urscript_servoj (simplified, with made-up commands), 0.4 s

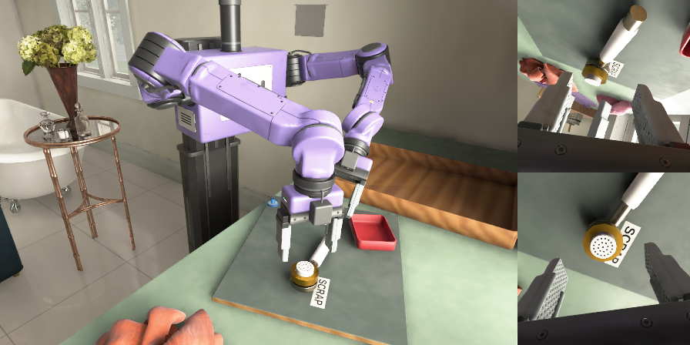R joints 116 25 43 66 -28 -85 72, 626 -239 106, 0 0 -100, 38 92 0, 84. L joints 104 18 65 87 -55 -30 8, 568 -100 114, 24 -68 -70, 84 51 -21, 65. Torso joints 689. Base. Camera 957 -625 497, -70 57 -43, 63 78 1
right: servoj([2.0267, 0.4395, 0.7540, 1.1519, -0.4889, -1.4801, 1.2485])
right: rq_move(27)
left: servoj([1.8124, 0.3215, 1.1414, 1.5129, -0.9532, -0.5297, 0.1348])
left: rq_move(79)
set_torso([0.689])
set_base([0.000, 0.000, 0.0000])

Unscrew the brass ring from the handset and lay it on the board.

right: servoj([2.0469, 0.4098, 0.6911, 1.1490, -0.4426, -1.4434, 1.4565])
left: servoj([1.7651, 0.1776, 1.1490, 1.3567, -1.0053, -0.5979, -0.0291])
